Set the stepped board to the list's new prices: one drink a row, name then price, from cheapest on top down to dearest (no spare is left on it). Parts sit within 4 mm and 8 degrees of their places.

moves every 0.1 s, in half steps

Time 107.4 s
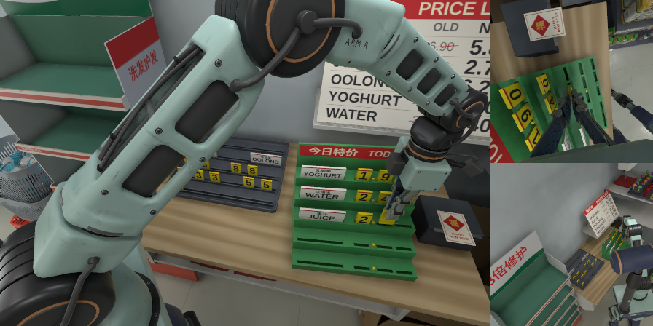C543 R577628343500600500486500401005e504516317

R499504502
hold
R500502500
hold
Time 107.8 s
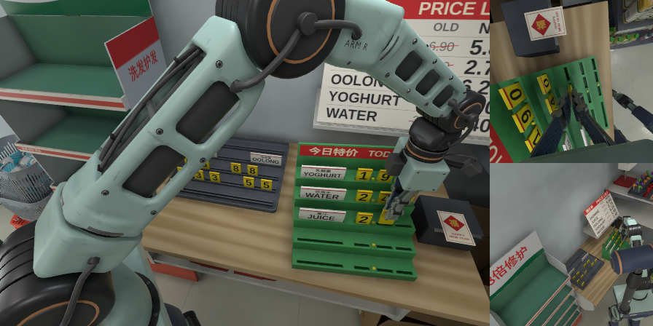C543 R577629343500600500486500401005e505516317

hold
hold
R500502500
R501506503
R501510503
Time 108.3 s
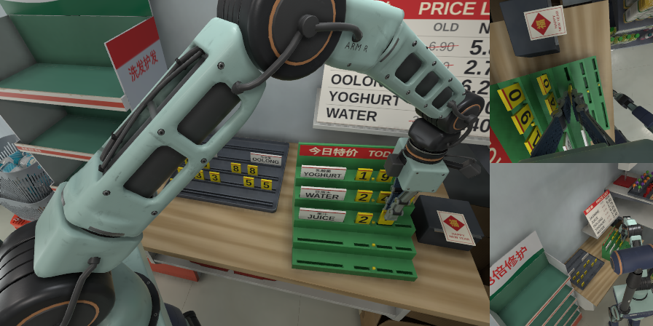C543 R577630343500600500486500401005e505516317

R500512500
R500512500
R500514500
R500512500
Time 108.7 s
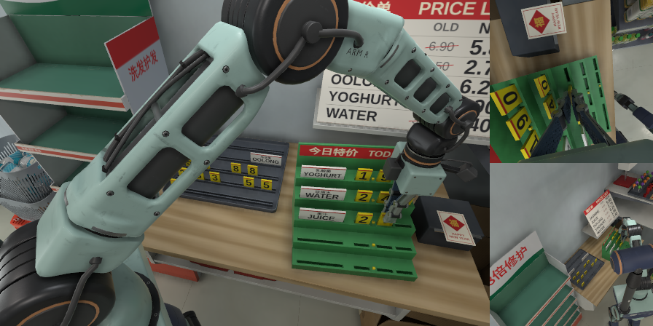C543 R577633343500600500486500401005e506517317

R500510500
R500508500
hold
hold
R500502500500500500510
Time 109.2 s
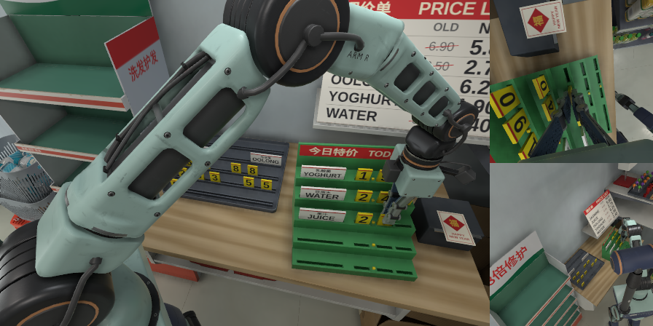C543 R577634343500600500486500401005e506518317

R500502500500500500509
hold
hold
hold
hold
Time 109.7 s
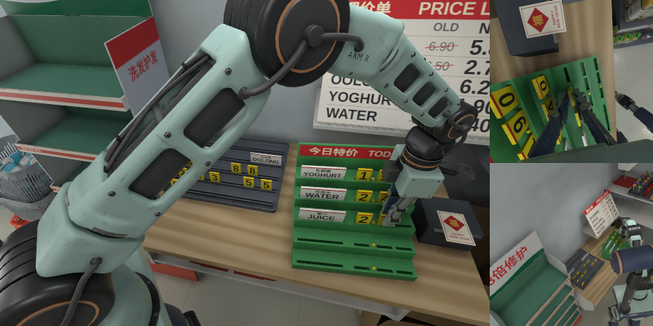C543 R577634343500600500486500401015e506518317

R499488502
R494472501
R481452504499500497500
R463440508
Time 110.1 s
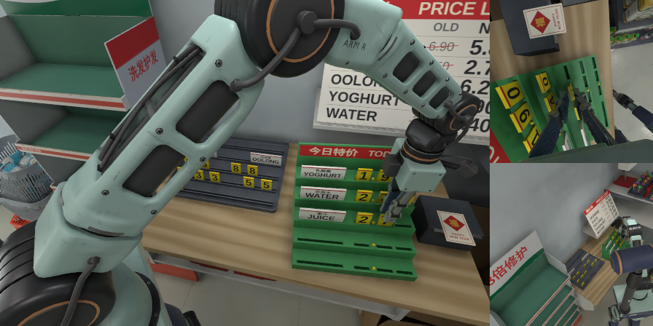C543 R575628344501600500486500401015e503514317

R438440516498502496500e436442504
R417450518499504494500e421436506
R405464522497504493500
R400474521497502493511
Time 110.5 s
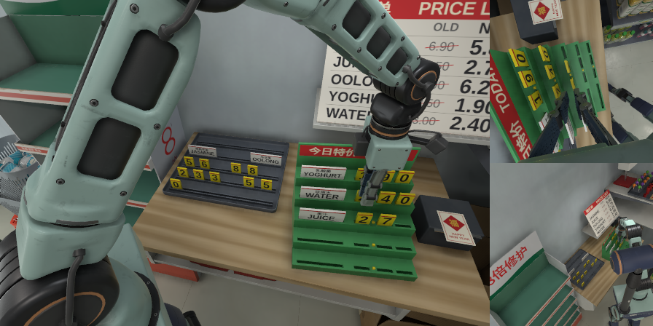C543 R561618347505600500484501401015e487500317

R401482524496502495500
R400486525498504496500
R401492531499504494500
R403500538497504493500
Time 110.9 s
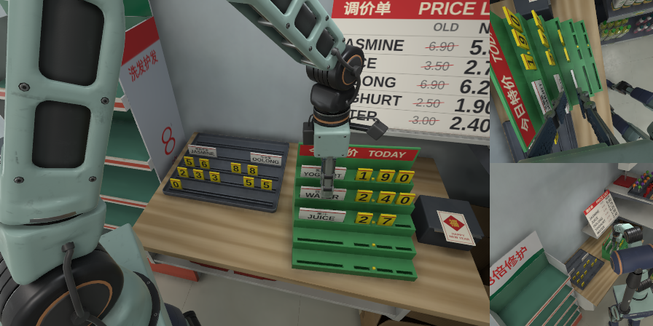C543 R536614353511599498481500402026e470491315

R408510548497504493500
R417520557499504494500
R428532565498502496500
R440546573498502496500
